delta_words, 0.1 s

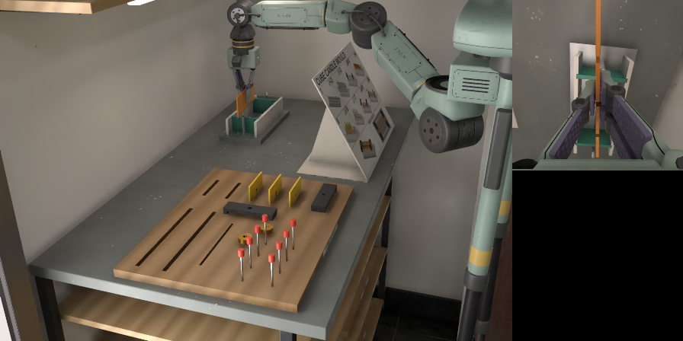R -49 555 1728, 0 100 0, -96 0 27, 3. Base. Camera 690, -1 42 91, 100 3 0

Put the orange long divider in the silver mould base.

R near 1 tipaway 0 close 3 B517484463
